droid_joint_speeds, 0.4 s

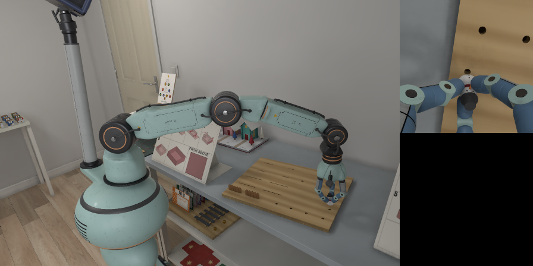R joints 49 71 39 5 65 -132, 456 -537 66, 3 -3 -100, 15 99 -2, 11, tips 0 -11 145, 13 7 146, -14 6 147. Torso joints 306. Base. Camera -400 -899 701, 59 72 -38, 74 -66 -10

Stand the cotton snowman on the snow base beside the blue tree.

[0.00, -0.04, 0.01, 0.00, 0.03, 0.00, 1.00, 0.000, 0.000, 0.000, 0.000, 0.000, 0.000, 0.000, 0.000, 0.000, 0.000, 0.000, 0.000, 0.000]
